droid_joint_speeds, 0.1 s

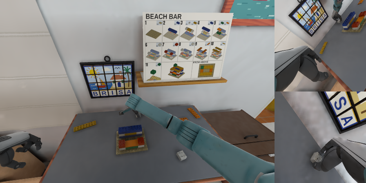R joints 61 13 -52 71 8 -84 45, 640 -166 33, -4 -25 -97, 99 -16 0, 17, tips 15 23 124, 15 67 126, 6 44 74. L joints 95 84 -91 129 71 -52 27, 440 301 153, 0 0 -100, -91 42 0, 26, tips 15 -18 124, 15 -75 125, 7 -44 74. Torso joints 274. Base. Head -16 34. Camera 166 -24 548, 80 -23 -56, -28 -96 0

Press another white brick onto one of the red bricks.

[-0.01, 0.06, 0.01, 0.14, 0.04, -0.04, -0.07, 0.99, 0.010, 0.082, -0.024, 0.014, -0.073, -0.027, 0.000, 0.000, -0.016, 0.00, 0.00, 0.00, 0.00, 0.00, 0.00, 0.00, 0.73, 0.000, 0.000, 0.000, 0.000, 0.000, 0.000, 0.000, 0.000, 0.000, 0.000, 0.000, 0.000, 0.00, 0.00, 0.00]
